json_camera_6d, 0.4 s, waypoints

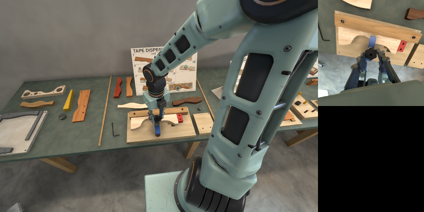R -10 57 668, 0 62 78, 84 -43 34, 41. Base. Camera 680, 0 -62 -78
{"arm": {"position": [-0.010, 0.057, 0.668], "rotation": [-0.547, -0.654, 0.522, 0.837, -0.430, 0.338], "gripper": 0.041}, "base": [0.000, 0.000, 0.000]}

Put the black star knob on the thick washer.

{"arm": {"position": [-0.011, 0.063, 0.673], "rotation": [-0.545, -0.655, 0.523, 0.838, -0.429, 0.337], "gripper": 0.027}, "base": [0.000, 0.000, 0.000]}
